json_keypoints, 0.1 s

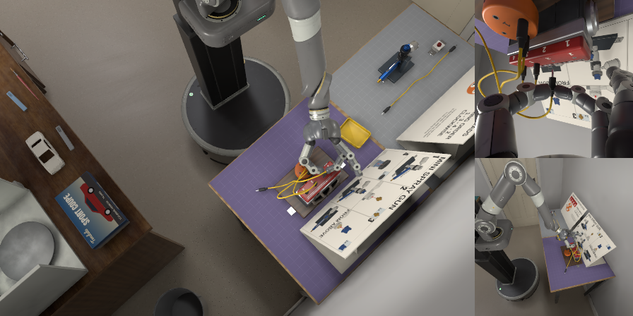R 705 -45 140, 74 -38 -55, 45 89 0, 3, tips 0 -17 159, 30 94 177, 0 10 161, -30 94 177. Base. Camera 903 -377 1388, -30 10 -95, 56 82 -9
{"arm": {"points": [615.6, 0.1, 206.8, 699.5, -55.4, 140.5, 710.1, -34.5, 140.5], "thumb": [0.0, -16.8, 158.9], "index": [30.3, 93.7, 176.7], "middle": [0.0, 9.9, 161.4], "ring": [-30.3, 93.7, 176.9]}, "base": [0.0, 0.0, 0.000]}

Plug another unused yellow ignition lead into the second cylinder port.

{"arm": {"points": [615.7, 0.3, 195.6, 700.4, -53.8, 129.3, 709.5, -36.0, 129.4], "thumb": [0.0, -7.7, 153.8], "index": [30.3, 93.6, 176.8], "middle": [0.0, -4.0, 153.2], "ring": [-30.3, 93.6, 177.0]}}
